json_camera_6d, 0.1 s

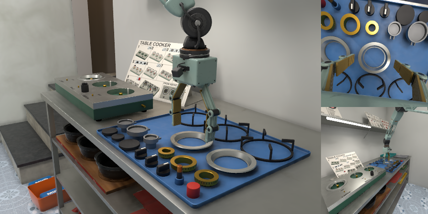R 102 75 995, 0 95 31, -57 -26 78, 153. Base. Camera 427, 0 -95 -30
{"arm": {"position": [0.102, 0.075, 0.995], "rotation": [-0.824, 0.180, -0.537, -0.566, -0.257, 0.783], "gripper": 0.153}, "base": [0.000, 0.000, 0.000]}

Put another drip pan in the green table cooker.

{"arm": {"position": [0.102, 0.082, 0.996], "rotation": [-0.824, 0.180, -0.537, -0.567, -0.257, 0.783], "gripper": 0.153}, "base": [0.000, 0.000, 0.000]}
